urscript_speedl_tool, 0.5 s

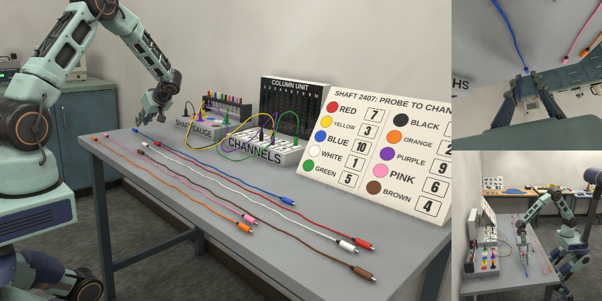R -323 341 1318, -51 64 57, -74 0 -67, 24. Base. Camera 402, 1 33 95, 100 -3 0

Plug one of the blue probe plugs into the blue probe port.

speedl(in_tool([-0.009, -0.001, 0.035, 0.00, 0.00, 0.00]), a=5)
rq_move(211)
set_base([0.000, 0.000, 0.000])
